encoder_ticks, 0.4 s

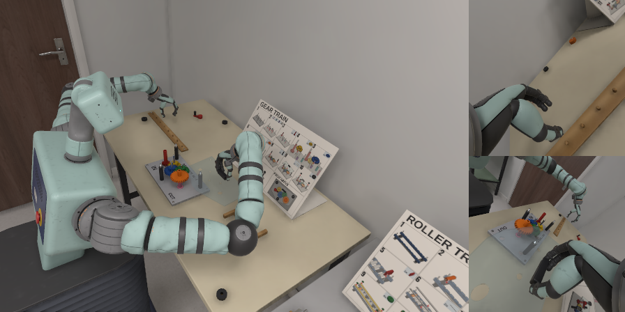R joints 84 53 -39 96 137 -101 3, 529 -92 131, -8 0 -100, 1 100 0, 39, tips 13 11 104, 18 68 106, 3 58 104. L joints 35 94 -10 98 105 -69 35, 566 456 91, 0 -1 -100, -100 6 0, 39, tips 12 -13 104, 20 -65 105, 6 -65 106. Torso joints 121. Base. Camera 58 -768 807, 49 65 -59, 82 -56 7
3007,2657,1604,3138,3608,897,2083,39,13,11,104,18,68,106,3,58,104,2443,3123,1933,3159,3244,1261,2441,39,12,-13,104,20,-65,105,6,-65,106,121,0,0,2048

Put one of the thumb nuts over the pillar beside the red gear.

3064,2560,1564,3141,3550,933,2178,24,15,25,102,17,54,104,3,60,104,2147,3125,2184,3020,3400,1299,2121,39,12,-14,105,20,-66,105,6,-65,106,119,0,0,2048
